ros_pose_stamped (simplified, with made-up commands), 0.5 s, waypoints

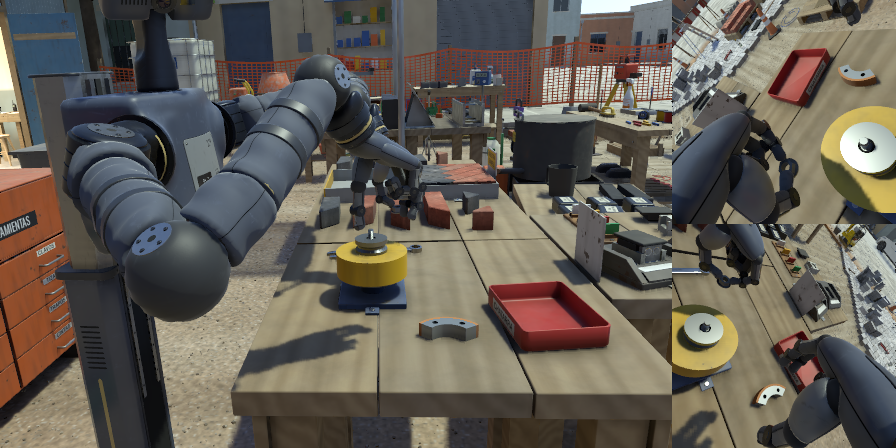R 453 -143 195, 0 0 -100, 76 65 0, 74, tips 15 2 125, 24 91 125, 6 91 125, -10 40 66, -22 39 60. L 465 74 143, -1 0 -100, -92 38 1, 5, tips 18 -32 107, 19 -60 108, 6 -46 63, -10 -43 56, -22 -42 51. Base. Camera 509 -911 415, -16 94 -29, 99 15 -5
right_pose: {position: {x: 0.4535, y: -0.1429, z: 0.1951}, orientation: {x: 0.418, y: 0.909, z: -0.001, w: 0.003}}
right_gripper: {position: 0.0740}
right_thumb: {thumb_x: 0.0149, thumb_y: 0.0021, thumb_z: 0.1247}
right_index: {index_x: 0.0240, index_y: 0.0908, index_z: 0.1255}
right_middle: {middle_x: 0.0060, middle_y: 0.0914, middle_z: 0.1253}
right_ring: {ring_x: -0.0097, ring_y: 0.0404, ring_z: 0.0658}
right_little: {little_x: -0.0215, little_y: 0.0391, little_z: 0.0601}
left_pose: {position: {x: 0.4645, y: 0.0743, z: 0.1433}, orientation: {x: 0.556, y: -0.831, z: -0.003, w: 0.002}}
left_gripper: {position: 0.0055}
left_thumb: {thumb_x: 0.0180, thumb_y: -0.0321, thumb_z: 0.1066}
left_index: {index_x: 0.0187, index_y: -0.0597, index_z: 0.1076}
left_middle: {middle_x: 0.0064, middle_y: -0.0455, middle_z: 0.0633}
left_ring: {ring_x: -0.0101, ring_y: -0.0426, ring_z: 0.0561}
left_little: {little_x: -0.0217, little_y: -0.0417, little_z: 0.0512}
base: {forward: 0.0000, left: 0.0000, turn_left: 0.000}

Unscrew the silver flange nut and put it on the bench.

right_pose: {position: {x: 0.4264, y: -0.0330, z: 0.1889}, orientation: {x: 0.360, y: 0.933, z: -0.002, w: 0.000}}
right_gripper: {position: 0.0737}
right_thumb: {thumb_x: 0.0151, thumb_y: 0.0022, thumb_z: 0.1247}
right_index: {index_x: 0.0239, index_y: 0.0910, index_z: 0.1255}
right_middle: {middle_x: 0.0061, middle_y: 0.0910, middle_z: 0.1253}
right_ring: {ring_x: -0.0097, ring_y: 0.0404, ring_z: 0.0657}
right_little: {little_x: -0.0211, little_y: 0.0384, little_z: 0.0594}
left_pose: {position: {x: 0.4958, y: 0.1227, z: 0.1440}, orientation: {x: 0.275, y: -0.962, z: -0.002, w: 0.000}}
left_gripper: {position: 0.0000}
left_thumb: {thumb_x: 0.0181, thumb_y: -0.0386, thumb_z: 0.1024}
left_index: {index_x: 0.0197, index_y: -0.0513, index_z: 0.1033}
left_middle: {middle_x: 0.0064, middle_y: -0.0448, middle_z: 0.0641}
left_ring: {ring_x: -0.0102, ring_y: -0.0428, ring_z: 0.0556}
left_little: {little_x: -0.0213, little_y: -0.0417, little_z: 0.0513}
base: {forward: 0.0001, left: 0.0000, turn_left: 0.000}
